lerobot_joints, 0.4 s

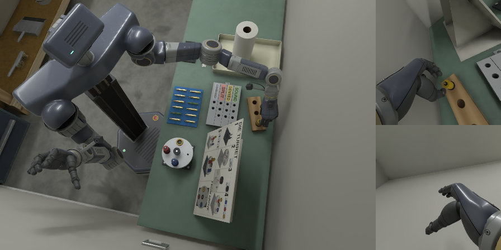R joints 8 29 12 141 1 -12 6, 350 -302 617, 82 -26 50, -52 -1 85, 96, tips 15 -12 123, 21 106 124, 4 106 125, -13 107 122, -28 104 102. L joints 44 78 -71 27 103 -75 -75, 630 414 105, 0 0 -100, -65 76 0, 36, tips 15 -21 124, 24 -72 126, 6 -73 125, -10 -40 66, -21 -39 59. Torso joints 634. Base. Camera 700 -117 1271, -26 21 -94, 75 66 -6
{"right_j1.pos": 7.7, "right_j2.pos": 28.7, "right_j3.pos": 12.3, "right_j4.pos": 140.7, "right_j5.pos": 0.9, "right_j6.pos": -11.9, "right_j7.pos": 5.6, "right_grip.pos": 100, "right_thumb_x.pos": 14.9, "right_thumb_y.pos": -12.1, "right_thumb_z.pos": 123.1, "right_index_x.pos": 21.1, "right_index_y.pos": 105.7, "right_index_z.pos": 124.2, "right_middle_x.pos": 4.0, "right_middle_y.pos": 106.3, "right_middle_z.pos": 125.3, "right_ring_x.pos": -12.5, "right_ring_y.pos": 106.7, "right_ring_z.pos": 121.6, "right_little_x.pos": -28.1, "right_little_y.pos": 104.4, "right_little_z.pos": 102.2, "left_j1.pos": 44.3, "left_j2.pos": 77.7, "left_j3.pos": -71.1, "left_j4.pos": 26.6, "left_j5.pos": 103.4, "left_j6.pos": -75.0, "left_j7.pos": -74.8, "left_grip.pos": 37, "left_thumb_x.pos": 15.3, "left_thumb_y.pos": -21.4, "left_thumb_z.pos": 124.1, "left_index_x.pos": 23.9, "left_index_y.pos": -71.7, "left_index_z.pos": 125.6, "left_middle_x.pos": 6.5, "left_middle_y.pos": -72.8, "left_middle_z.pos": 125.4, "left_ring_x.pos": -9.6, "left_ring_y.pos": -40.0, "left_ring_z.pos": 65.8, "left_little_x.pos": -21.4, "left_little_y.pos": -38.7, "left_little_z.pos": 59.4, "t1.pos": 634.3, "forward.pos": 0.0, "left.pos": 0.0, "turn_left.pos": 0.0}

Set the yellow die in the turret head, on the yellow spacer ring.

{"right_j1.pos": 7.8, "right_j2.pos": 28.7, "right_j3.pos": 12.3, "right_j4.pos": 140.8, "right_j5.pos": 1.0, "right_j6.pos": -11.9, "right_j7.pos": 5.6, "right_grip.pos": 100, "right_thumb_x.pos": 14.9, "right_thumb_y.pos": -12.0, "right_thumb_z.pos": 123.1, "right_index_x.pos": 21.1, "right_index_y.pos": 105.6, "right_index_z.pos": 124.3, "right_middle_x.pos": 3.9, "right_middle_y.pos": 106.3, "right_middle_z.pos": 125.3, "right_ring_x.pos": -12.6, "right_ring_y.pos": 106.7, "right_ring_z.pos": 121.6, "right_little_x.pos": -28.1, "right_little_y.pos": 104.3, "right_little_z.pos": 102.2, "left_j1.pos": 42.4, "left_j2.pos": 74.8, "left_j3.pos": -70.1, "left_j4.pos": 22.7, "left_j5.pos": 102.6, "left_j6.pos": -72.9, "left_j7.pos": -78.6, "left_grip.pos": 32, "left_thumb_x.pos": 15.3, "left_thumb_y.pos": -22.2, "left_thumb_z.pos": 125.0, "left_index_x.pos": 23.9, "left_index_y.pos": -71.6, "left_index_z.pos": 125.7, "left_middle_x.pos": 6.5, "left_middle_y.pos": -71.3, "left_middle_z.pos": 125.4, "left_ring_x.pos": -10.5, "left_ring_y.pos": -40.0, "left_ring_z.pos": 65.8, "left_little_x.pos": -21.4, "left_little_y.pos": -39.7, "left_little_z.pos": 59.4, "t1.pos": 634.3, "forward.pos": 0.1, "left.pos": -0.1, "turn_left.pos": 0.0}
